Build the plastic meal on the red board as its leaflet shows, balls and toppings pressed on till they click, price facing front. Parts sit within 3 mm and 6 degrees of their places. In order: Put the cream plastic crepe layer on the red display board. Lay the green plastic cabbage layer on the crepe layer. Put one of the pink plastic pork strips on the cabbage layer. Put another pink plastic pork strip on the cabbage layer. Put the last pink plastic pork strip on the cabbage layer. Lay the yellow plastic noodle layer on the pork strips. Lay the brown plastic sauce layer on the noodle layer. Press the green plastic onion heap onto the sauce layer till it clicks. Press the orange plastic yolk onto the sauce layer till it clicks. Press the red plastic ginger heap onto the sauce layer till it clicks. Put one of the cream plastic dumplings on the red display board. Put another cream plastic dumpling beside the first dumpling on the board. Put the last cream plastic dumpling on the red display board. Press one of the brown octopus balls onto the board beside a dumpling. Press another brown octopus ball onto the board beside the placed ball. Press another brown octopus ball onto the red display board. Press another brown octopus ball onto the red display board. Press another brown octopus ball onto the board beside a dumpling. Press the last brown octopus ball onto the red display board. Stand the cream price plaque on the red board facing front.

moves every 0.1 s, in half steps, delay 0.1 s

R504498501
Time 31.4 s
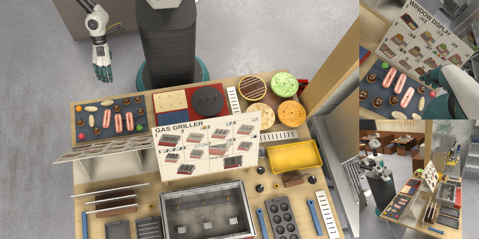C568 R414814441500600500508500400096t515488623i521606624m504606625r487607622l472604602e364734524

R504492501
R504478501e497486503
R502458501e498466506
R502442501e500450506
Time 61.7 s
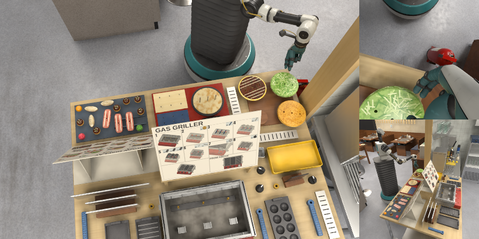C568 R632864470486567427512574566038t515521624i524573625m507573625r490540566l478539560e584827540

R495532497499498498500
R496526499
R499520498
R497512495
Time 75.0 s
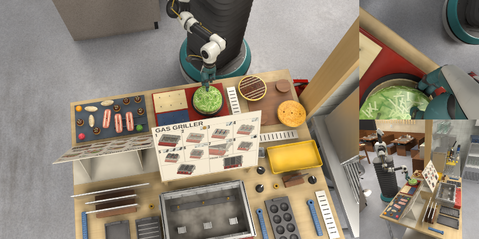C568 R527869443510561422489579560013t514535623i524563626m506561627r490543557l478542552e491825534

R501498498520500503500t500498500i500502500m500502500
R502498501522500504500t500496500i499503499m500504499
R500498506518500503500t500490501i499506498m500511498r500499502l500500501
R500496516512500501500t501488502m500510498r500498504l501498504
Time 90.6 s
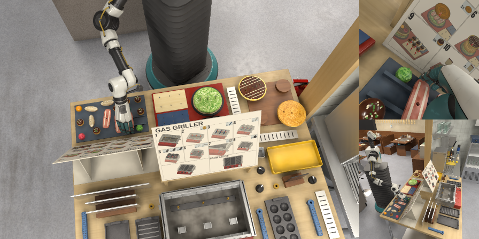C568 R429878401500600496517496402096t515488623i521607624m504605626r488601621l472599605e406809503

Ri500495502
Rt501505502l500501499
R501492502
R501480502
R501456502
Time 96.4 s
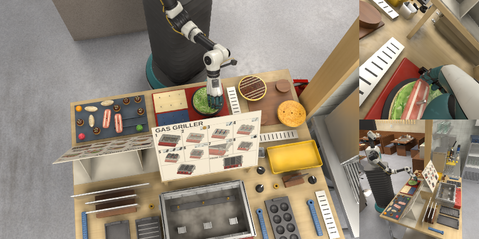C568 R538869431496600497517498401096t515488623i521606624m504605625r487601622l473597606e492833523

hold
hold
Rt500502501i500498501l500502499
Rt500499500i500499500l500501500
Rt500498500i500502499m500502500r500502500l500502499
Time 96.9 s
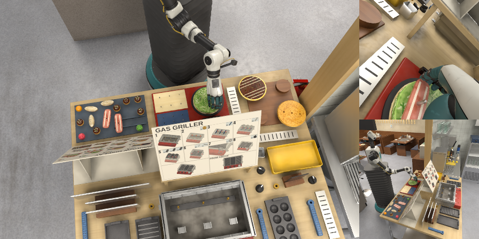C568 R538869431496600498517498401096t515487623i521607624m504605625r487601622l473596606e493833523

Rt500497499i500507496m500505498r500505500l500504498
R499496504t500494497i500510494m500507497r500510497l499509495
Ri500512493m500504498l499511494
Rt500498499i500506497r500505498l500506496
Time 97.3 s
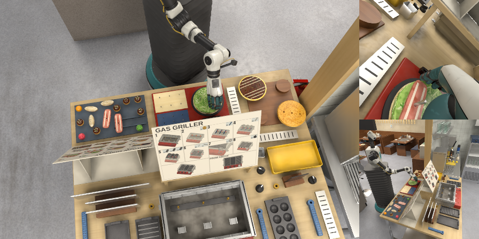C568 R538869431496600498517498401096t515481620i521610622m504611623r487609620l472604602e492833523

Rt500502500i500500499l500503498
hold
Rt500501500i501501499
Ri501502498
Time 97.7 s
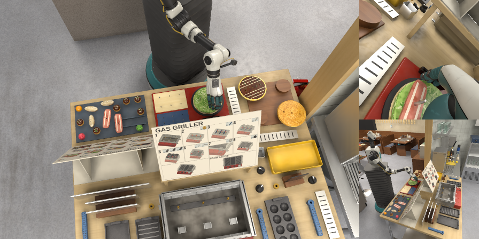C568 R538869431496600498517498401096t515483620i520609623m504612623r487612619l472608600e492833523

hold
R499490502
R499478502i500504498
R501458502
R501434502
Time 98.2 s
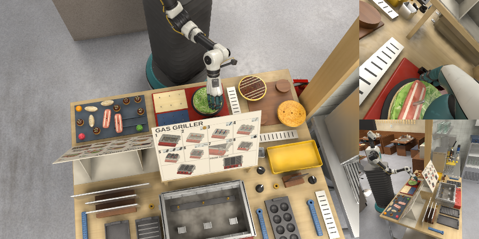C568 R537867431495600498517498401096t515483621i521607624m504612623r487612619l472609599e493833523

R501436502
R499464502
hold
R499496502
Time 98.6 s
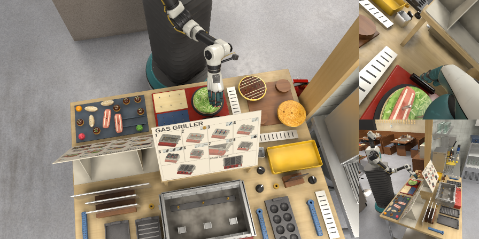C568 R538858431496600498517498401096t515483620i521607624m504612623r487612619l472609599e495832522

hold
hold
Rt500501500i499503498m500493501r500498501
Rt500502501i497501499m500468497r500477502l500492504
Rt500503502i495500500m501444479r501445489l502465507
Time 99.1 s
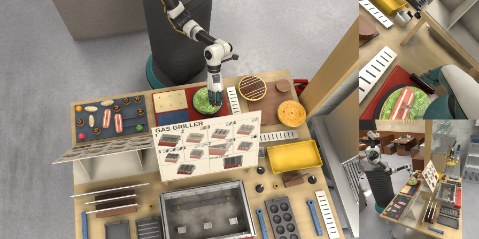C568 R538858431496600498517498401096t515484621i519606624m504598623r487604621l472606601e495832522

Rt500504502i496500500m502445456r502435459l506437488
Rm502469462r502458451l506444459
Rl504471457
Rm500498493l501496476
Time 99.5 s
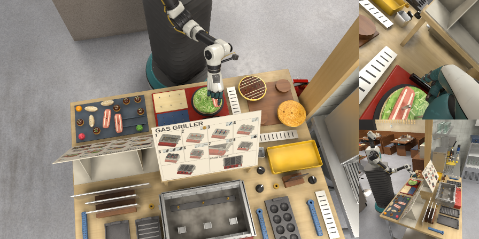C568 R538858431496600498517498401072t515488623i516605624m506544580r490540573l478538568e495832522

Rm500499494l500500492
Rr500500498l500501497
Rr500500498l500500498
Rr500500498
Rr500500498
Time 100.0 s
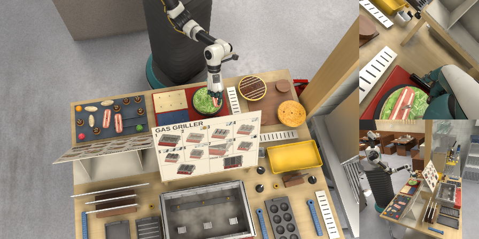C568 R538858431496600498517498401072t515488623i516605624m506543574r490539569l478539560e495832522

R489498501500504500500t500515501i499491501r500501497
R464500495500514500500t500517499i499488501
R435502489500524500500t500515496i500489500
R410506482499532498500t500511490i500494498
R394508480501538498500t501511485i500491488
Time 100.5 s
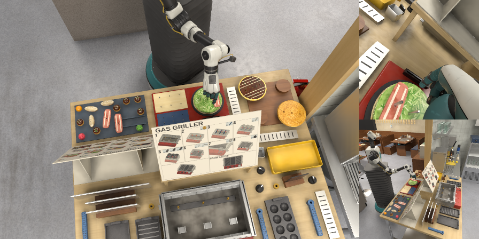C568 R529859429496600498505498400046t515506621i515591625m506543574r490540566l478539560e488834520

R390508479500540500500t501512487i501488482
R392506479500540500500t500506493i501490485
R392508479500540500500
R392506477498540499500t500502500i500497499
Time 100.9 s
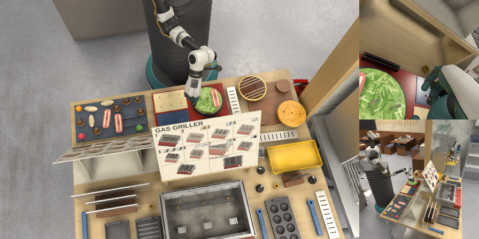C568 R506861424497600499478499403027t516519607i516577608m506543574r490540566l478539560e474836515

R390508479498540499500t500501500l501500499
R392506479500540500500t500503499i500497499m500500497r500500498l501500498
R392508479500540500500t500500499i500499500m500501500r501500500l501500500
R392508479500540500500t501502499i501497499m500500499r500500499l500500499
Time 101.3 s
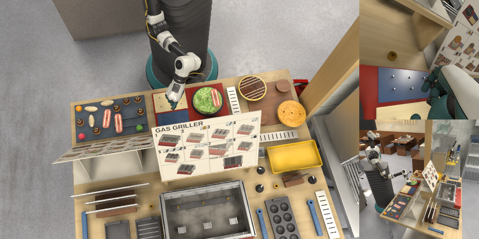C568 R484863419497600500451499413023t516520606i516574607m506543573r490540565l479539559e458835509

R392508479500538500500t500499500i500499500m500500502r500500501l500500501
R390506479500540500500t500502500i500497500m500500499r500500499l500500499
R390506479498540499500t500499501i499501501m500500501r500500501l500500501
R392506479498540499500
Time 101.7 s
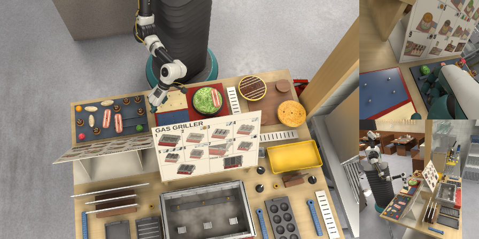C568 R461866414498600500429499430021t516521606i517572607m506544573r490540565l479539559e444831504

R392506477500540500500i500502500
R390506479500540500500
R392506479498540499500
R392506479498538499500
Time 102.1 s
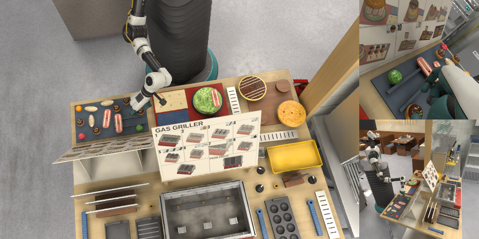C568 R439868410499600500412499453023t516520607i517574607m506543574r490540566l478539560e434824498

R392506477501538498500
R400506480500536500500
R425504486500530500500
R452500493500520500500
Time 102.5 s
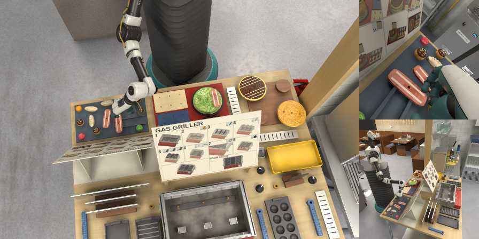C568 R418870405500600501403500477024t516520607i517574607m506543574r490540566l478539560e433817491

R478496498
hold
hold
R503520503498498501500
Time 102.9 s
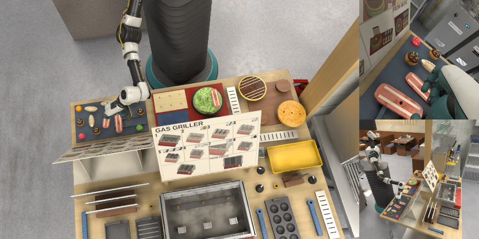C568 R413870404500600501401501483024t516520607i517574607m506543574r490540566l478539560e433816490

R505542503
R503548503
R502532501499500502500
R501520502
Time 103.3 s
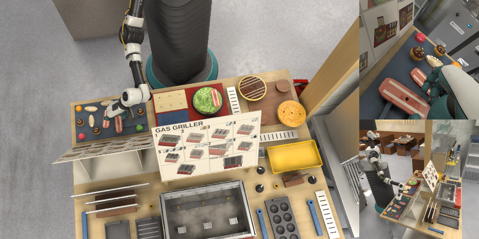C568 R413878404500600500402500482024t516520607i517574607m506543574r490540566l478539560e438818489

R503514503
hold
Rt501500500
hold
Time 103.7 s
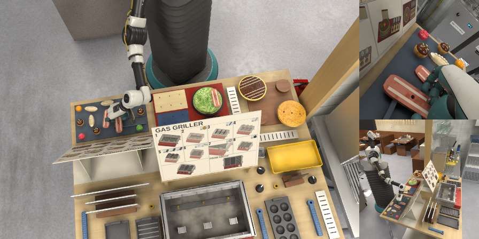C568 R414880403499600500402499482023t516520606i517574607m506543574r490540566l478539560e439818489

Rt501505500i500495500
hold
hold
Rt500500501i500499500
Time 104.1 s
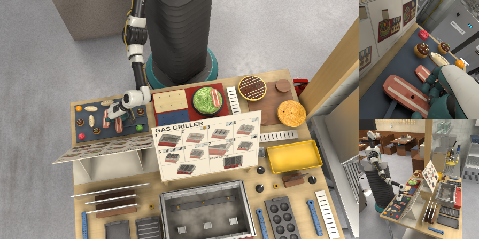C568 R414880403499600500402499482019t516523606i517570607m506544574r490540566l478539559e439818489

Rt501504499i501495498m500500498r500500498l500500498
Rt501508498i501491497m500500497r500500497l501500497
Rt501510498i501490497m500500497r500500497
R498494506t502511498i502489497m500500497r500500497l501501497
R498486506i502489496m500500497r500500497
R501472504t501511497m500500497r500500497l500500498
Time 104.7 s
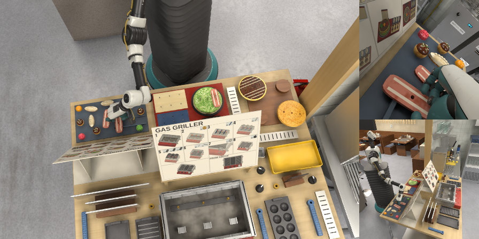C568 R414880404499600500402499482018t517523607i517569607m506544569r490540562l479540555e438818489

R501458502m500500497r500500497l500500498
R501442502
R501436504m500500497r500501497l500501498
R501450504
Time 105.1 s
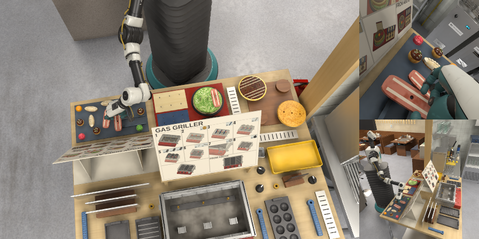C568 R414870404499600499402499482018t517523607i517569607m506544566r490540558l479540553e433816490

Rm500500497l500501498
Rm500501498r499501499
hold
hold
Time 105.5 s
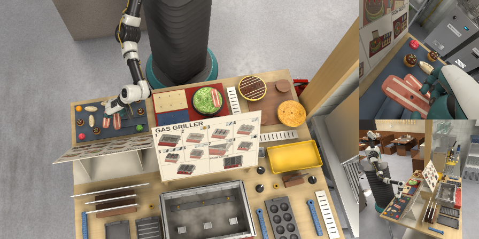C568 R414868404499600500402499482019t517523607i517569607m506544563r490542557l478541551e432816490

R514494504505492497500t500512495r500502499l500501500
R526490505510484492500
R538488506515476490500
R544486506520472489500
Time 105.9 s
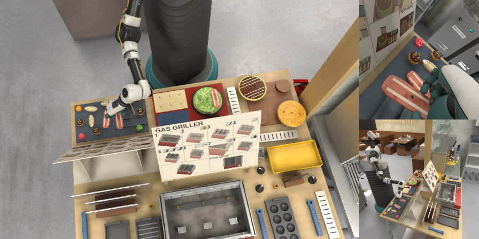C568 R418867404503600506404505473019t517523607i517569608m506545563r490543556l478542551e432816490

R547488509520470489500
R550488507520468487500
R549488509518466486500
R550486507518468488500
